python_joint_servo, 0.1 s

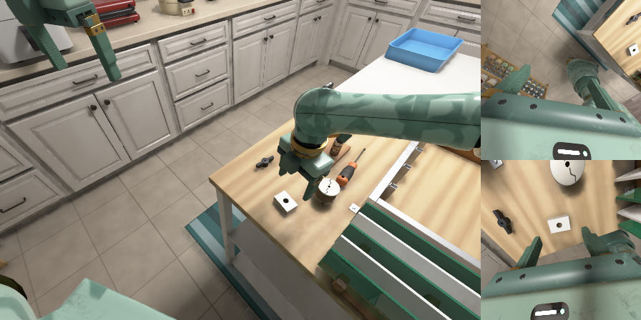R joints 102 7 -109 84 122 -85 138, 478 3 106, 0 0 -100, -61 -79 0, 76. L joints 138 71 -105 103 164 -142 89, 406 404 361, 0 0 -100, 0 -100 0, 110. Torso joints 327. Base. Camera 144 26 540, 62 22 -75, 33 -94 0
right.servo_j([1.780, 0.129, -1.910, 1.470, 2.121, -1.491, 2.403])
right.gripper.move(0.076)
left.servo_j([2.406, 1.244, -1.830, 1.802, 2.860, -2.483, 1.557])
left.gripper.move(0.110)
torso.move(0.327)
base.move(0.000, 0.000, 0.000)

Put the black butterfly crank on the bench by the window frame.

right.servo_j([1.767, 0.105, -1.913, 1.448, 2.105, -1.476, 2.417])
left.servo_j([2.406, 1.243, -1.830, 1.802, 2.860, -2.482, 1.557])
